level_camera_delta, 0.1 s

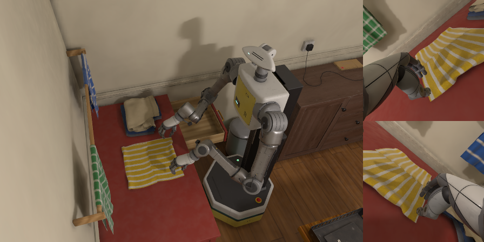R -88 1473 1217, -17 98 -6, -92 -18 -34, 32, tips 15 27 135, 25 75 135, 7 75 135, -11 75 131. L -12 1473 960, -18 98 -4, 96 18 21, 39, tips 14 -23 134, 25 -78 135, 7 -78 135, -11 -79 131. Base. Camera 2328, 0 74 68, 100 0 0

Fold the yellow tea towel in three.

R519513505504500489517t498490500i500510500m500510500r500510500 L519514505502500488512t499506500i500494500m500494500r500494500
